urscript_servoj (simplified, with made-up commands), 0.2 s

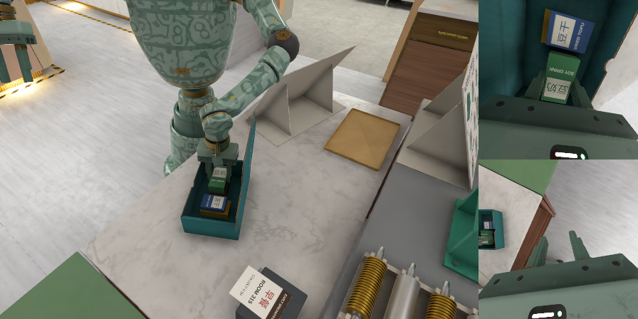R joints 104 52 -80 99 112 -102 69, 584 -272 371, 41 6 -91, 15 -99 0, 42. L joints 81 29 -96 69 99 -80 63, 584 207 65, 8 0 -100, -6 -100 -1, 49. Torso joints 296. Base. Camera 1132 322 702, -70 -7 -71, -10 99 0
right: servoj([1.8211, 0.9110, -1.3902, 1.7245, 1.9589, -1.7827, 1.2117])
right: rq_move(157)
left: servoj([1.4088, 0.5085, -1.6691, 1.2092, 1.7232, -1.3953, 1.1001])
left: rq_move(142)
set_torso([0.296])
set_base([0.000, 0.000, 0.0000])

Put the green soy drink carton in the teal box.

left: servoj([1.3937, 0.5016, -1.6689, 1.1954, 1.7074, -1.3782, 1.0912])
left: rq_move(146)
set_base([0.000, 0.000, -0.0002])
